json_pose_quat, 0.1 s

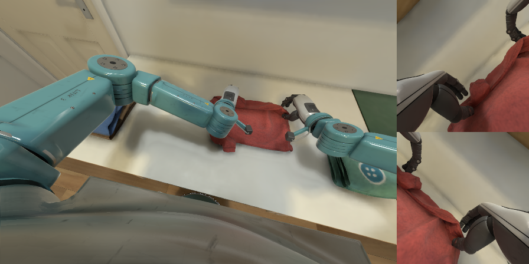R 566 -256 30, 46 6 -89, 88 12 47, 26, tips 15 26 125, 21 68 126, 4 68 126. L 558 -34 33, 47 -3 -88, -88 6 -47, 28, tips 15 -26 124, 22 -68 126, 4 -70 126. Base. Head 12 62. Camera 179 13 452, 46 10 -88, 21 -98 0
{"right": {"position": [0.566, -0.256, 0.030], "rotation": [0.158, 0.638, 0.732, 0.180], "gripper": 0.026, "thumb": [0.015, 0.026, 0.125], "index": [0.021, 0.068, 0.126], "middle": [0.004, 0.068, 0.126]}, "left": {"position": [0.558, -0.034, 0.033], "rotation": [0.165, -0.662, 0.710, -0.176], "gripper": 0.028, "thumb": [0.015, -0.026, 0.124], "index": [0.022, -0.068, 0.126], "middle": [0.004, -0.070, 0.126]}, "base": [0.000, 0.000, 0.000], "head": [0.210, 1.082]}

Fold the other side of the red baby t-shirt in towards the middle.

{"right": {"position": [0.562, -0.257, 0.030], "rotation": [0.145, 0.641, 0.735, 0.169], "gripper": 0.043, "thumb": [0.015, 0.018, 0.125], "index": [0.021, 0.076, 0.125], "middle": [0.005, 0.075, 0.125]}, "left": {"position": [0.556, -0.034, 0.034], "rotation": [0.153, -0.665, 0.713, -0.164], "gripper": 0.043, "thumb": [0.015, -0.017, 0.125], "index": [0.021, -0.075, 0.125], "middle": [0.004, -0.075, 0.126]}}
